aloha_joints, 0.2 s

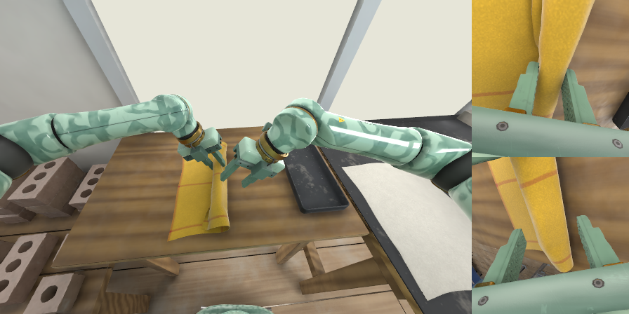R joints 90 33 -79 115 -112 76 -128, 447 6 80, -4 56 -82, 8 -82 -57, 57. L joints 96 36 -88 101 112 -77 90, 531 65 41, 4 -41 -91, 7 -91 41, 26. Torso joints 207. Base. Camera 205 1 438, 67 1 -74, 1 -100 0
[1.672, 0.620, -1.541, 1.766, 1.960, -1.347, 1.570, 0.24, 1.568, 0.579, -1.384, 2.009, -1.960, 1.318, -2.233, 0.52, 0.207, 0.000, 0.000, 0.000]

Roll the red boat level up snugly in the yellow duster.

[1.573, 0.702, -1.466, 1.798, 1.947, -1.219, 1.434, 0.19, 1.560, 0.553, -1.393, 1.997, -1.980, 1.308, -2.214, 0.52, 0.207, 0.000, 0.000, 0.000]
